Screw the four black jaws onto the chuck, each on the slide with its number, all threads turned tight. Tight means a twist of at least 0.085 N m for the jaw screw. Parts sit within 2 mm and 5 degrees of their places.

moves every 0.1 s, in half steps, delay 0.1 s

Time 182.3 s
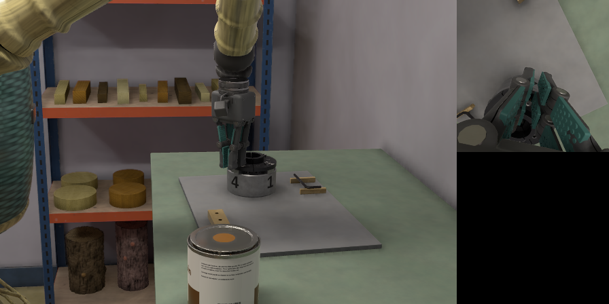C517 R502606591500600499426501568009e500480492

R490498520502604500500e468452554
R494498520502600500500e466454556
R498498518500584500500e472464548
R500498512500558500500
R500500504502520498503
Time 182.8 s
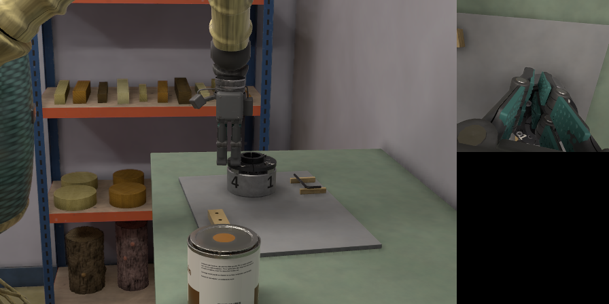C517 R500606596499600499505501600009e493468506

R500498496502480498500
R500498490500442500500
R502500482500412500500
R508502480500394500500
R512500482500390500500
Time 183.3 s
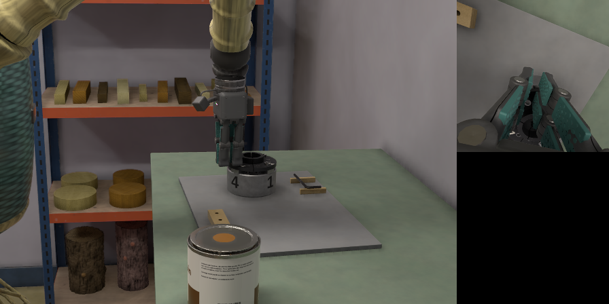C517 R501605593500600500463500593012e495472501

R514500486498394500500
R514500488498396500500
R516500492500398502500
R518500494500400502500
R516500496500410500500
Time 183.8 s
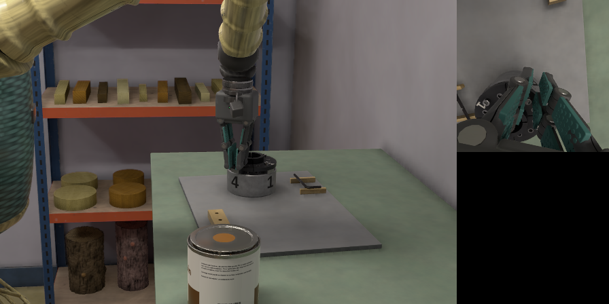C517 R505605590500600500402500520012e503485488

R510500502500436500500
R506500504500468500495
R498500502500506500500
R490500500500544498500
R484500500500576498500
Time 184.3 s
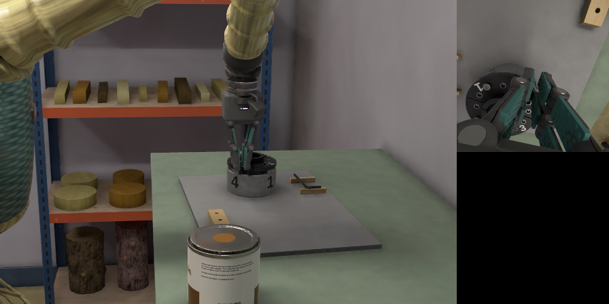C517 R506606590500600500401500490009e506490484

R482500504500594500500e480456530
R480500506500602502497
R482500510500604500500
R484500514500604500500
R486500518500606502500
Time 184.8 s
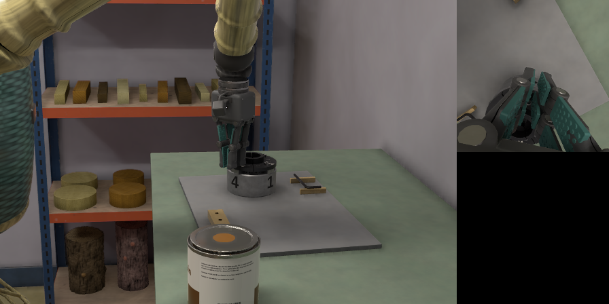C517 R502606592501600500430501571008e500479492

R490500520500604502500
R494500520500598500500
R498500516500576500500
R498500510502550500505e478474530
R498500504502512500500e492490510
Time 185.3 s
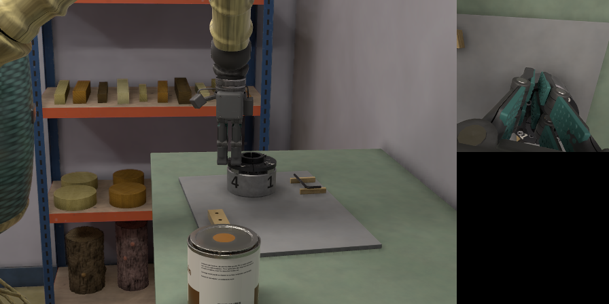C517 R500606596500600499506501600008e493469505

R498500496500474500500
R502500486500436500500
R504500480500406500500
R508500480500392500500
R510500482500392500500
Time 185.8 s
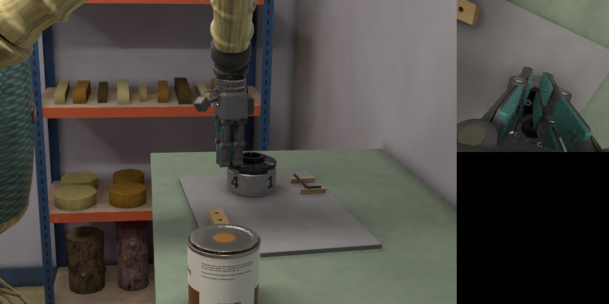C517 R501606593500600500459500591013e496473500

R514500486500394500500
R516500490500396500500
R518500492498398500500
R518500496498400500500
R514500500500416500500
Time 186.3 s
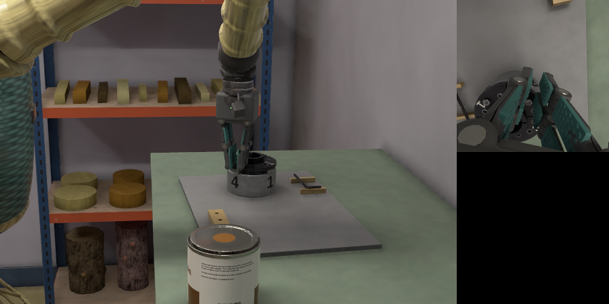C517 R505605590500600499401500517013e503486487

R510500502500440500500
R504500500500474500494
R496500500500514500500
R490500500500552500500
R484500502500582500500
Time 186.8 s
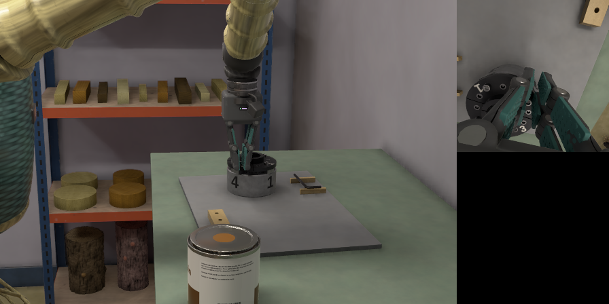C517 R506606590500600500400500492009e505490484

R480500506500596500500
R482500510500602500497
R484500512500602500500e474450544
R486500516500604500500
R488500520500606500500
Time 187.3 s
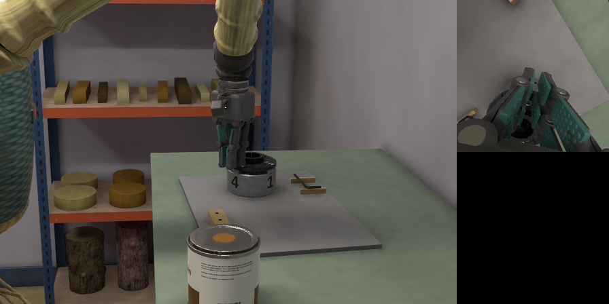C517 R502606592500600499432501573009e500480493

R492500520502604500500
R496500520502596500500
R500500516500572500500
R502500510500544500504
R500500502500504498500
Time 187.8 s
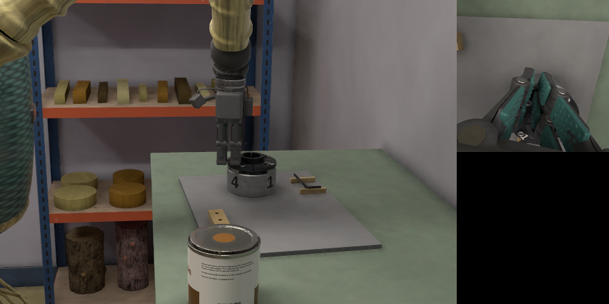C517 R500606596500600499507501600009e493469505

R500500494500466498500
R500500486500430500500
R504498482500406502500
R508500480500394502500
R512500482500394500500
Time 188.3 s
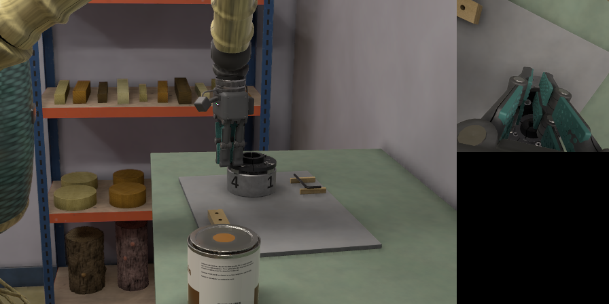C517 R501605593500600499456501590013e497474499

R514500486500394500500
R514500490500396500500
R516502492500400500500
R518502496500402500500
R516500500498416500500
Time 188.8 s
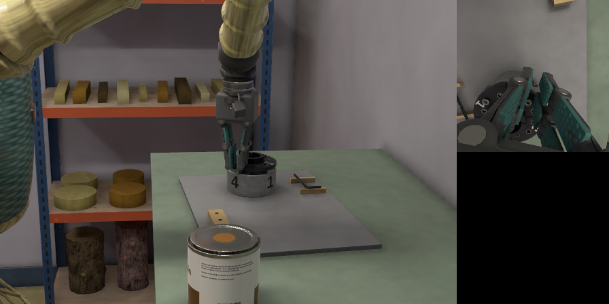C517 R505606590500600500401500515013e504487486

R510500502498442500500
R504500504500468500500
hold
R502498500500498500500
hold
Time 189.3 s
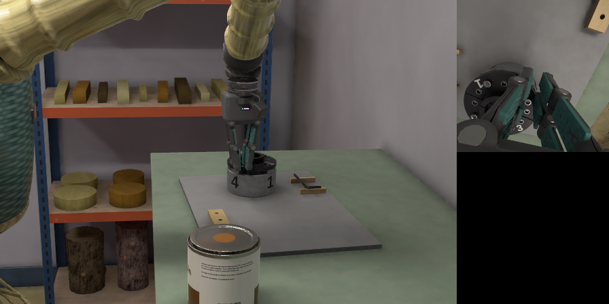C517 R507606590500600500403500478013e506492484

hold
R494500500500522500494
R490500500500546500500
R484500500500572500500
R482500504500590500500
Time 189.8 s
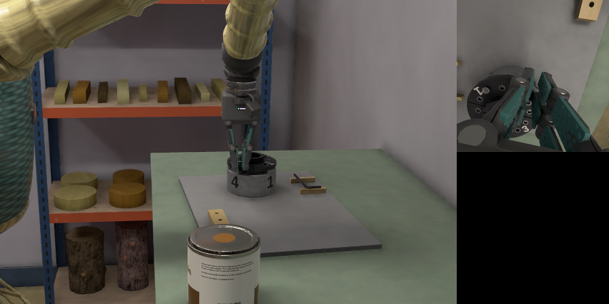C517 R506606590500600500400500500009e505490485

R482500508500600500500e478452534
R482500512500602500500e476452540
R484500514500604500500
R486500518502606500500
R490500520500604500500
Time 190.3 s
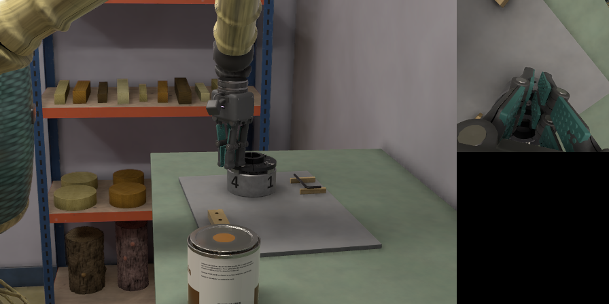C517 R501606592500600500442500581009e500479494

R494500520500600500500
R498500518502582500500
R500498512502556500500
R500498506500520500504
R500498498500482500500
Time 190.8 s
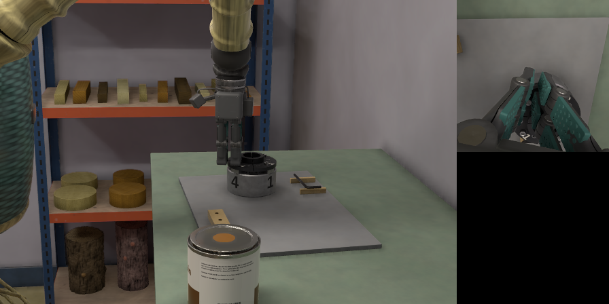C517 R500606596500600499510501599009e493469505

R500498492500444500500
R502500484500414500500
R506502480500398500500
R510502480500392500500e528544448
R512500484500392500500e524542452
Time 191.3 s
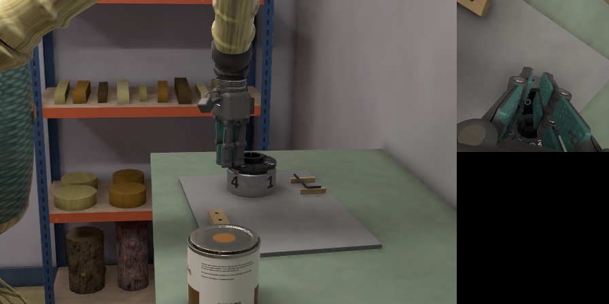C517 R501606593500600499446501584013e498476497

R514498488500396500500
R518500490500398500500
R520502494500400500500
R518502498498408500500
R512500502498432500500
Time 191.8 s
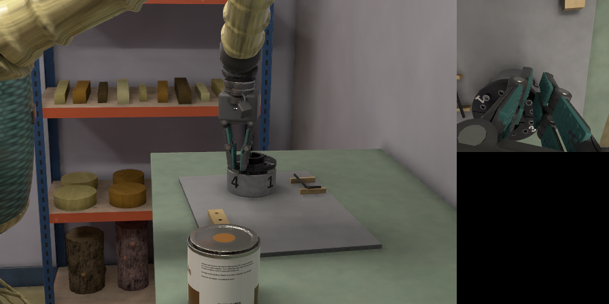C517 R506606590500600500400500504013e504488485

R506498502500464500494
R498500500500504500500
R490500500500540500500
R486500502500572500500
R482500504500594500500
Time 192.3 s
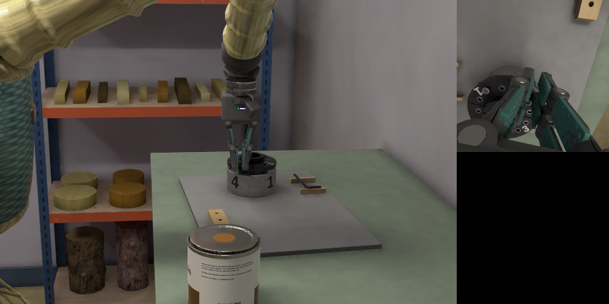C517 R506606590500600500400500501009e505490485

R482500508500602500497
R482500512500602500500
R486500514500604500500
R488500518500606500500
R492500520500604500500
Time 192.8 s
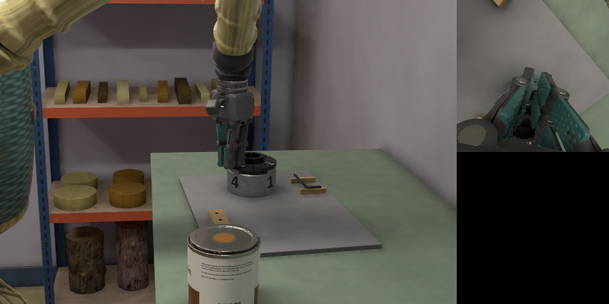C517 R501606592500600499443500582009e500479493

R496500520502600500500
R498500516502580498500
R500500512500554498505
R500500504500516500504
R500500498500478500500
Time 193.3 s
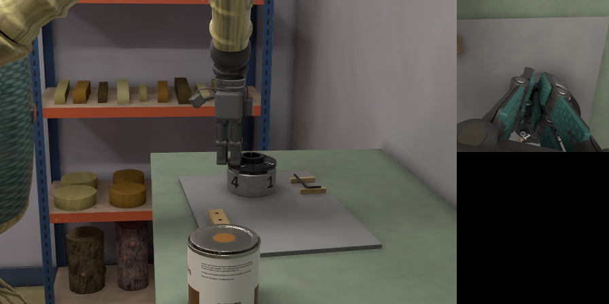C517 R500606596500600499510501599014e494470505

R502500488500442500500e516520470
R502500482500412500500e524532454
R504500482500398500500e528540448
R510500482500396500500
R514500486500396500500
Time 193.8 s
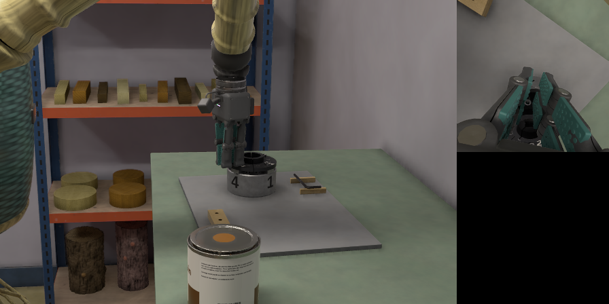C517 R501606593500600500445500583013e498476496

R516500488500398500500
R516500490500398500500
R516500496498400500500
R518500498498408500500
R512500500500432500500
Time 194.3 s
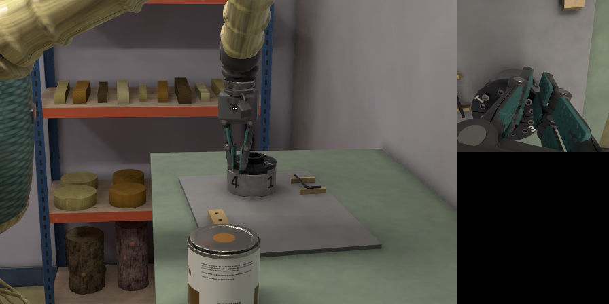C517 R506606590500600500400500504013e505488486

R506500502500464500494
R498500500500504500500
R492500500500540500500
R486500502500572500500
R482500504500594500500
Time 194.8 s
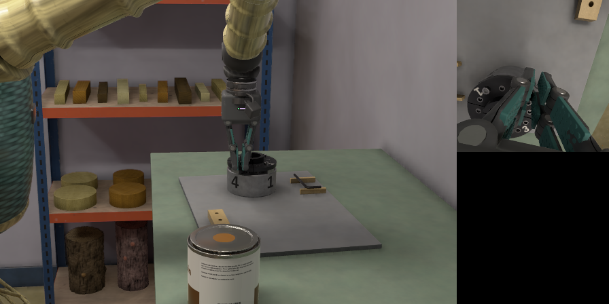C517 R506606590500600500400500501008e505490484

R482500508500602500500
R484500512500602500500
R486500516500604500500
R488500518500606500500
R492500520502604500500
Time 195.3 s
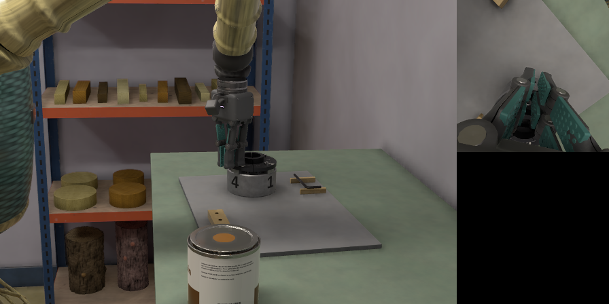C517 R501606592500600499443501582008e501480493

R496500520502600500500e470456552
R500500518500580500500
R502500512500554500505
R502500504502518500500
R500500496500478498500
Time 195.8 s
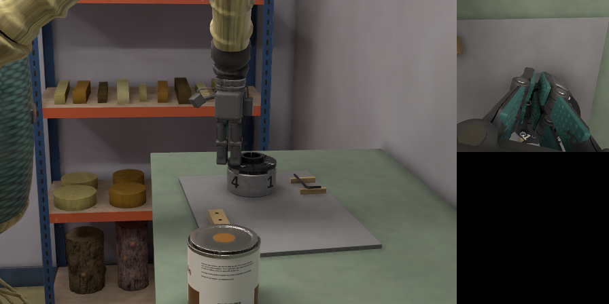C517 R500605596500600499510501599013e494470504

R500500488500440498500
R502500484500412500500
R506500482500398502500
R510500482500396500500
R512500484500396500500
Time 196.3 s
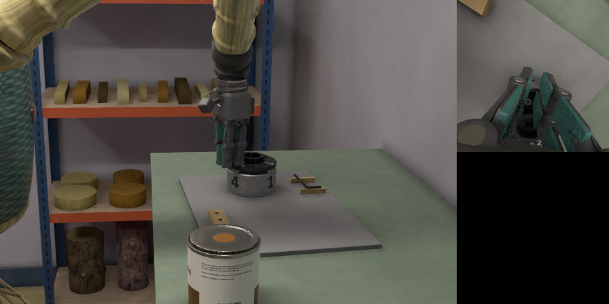C517 R501606593500600500445500583013e499477496

R514500488500398500500
R518500492500398500500
R518500496498400500500
R516500500498410500500
R512500500500434500500
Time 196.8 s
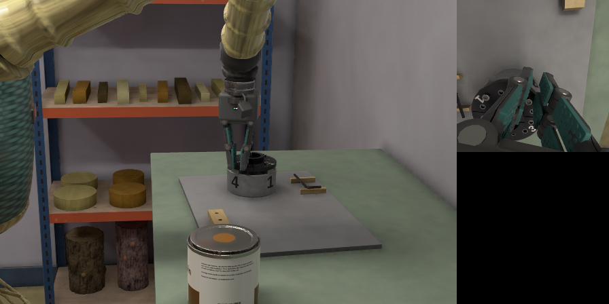C517 R506605590500600500400500505013e505489485

R506500500500458500500
R504500500500480500500
R500500502500494500500
hold
hold
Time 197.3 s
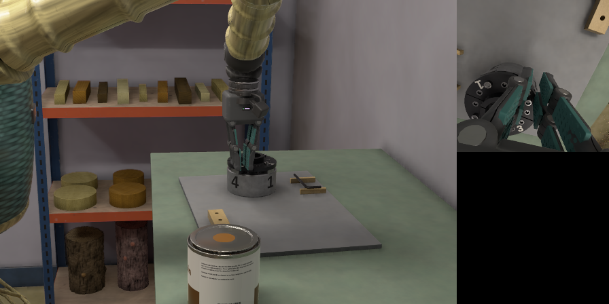C517 R507606590500600500403500477013e507493483

R496500500500522500494
R492500500500546500500
R486500502500572500500
R482500504500590500500
R480500508500600500497
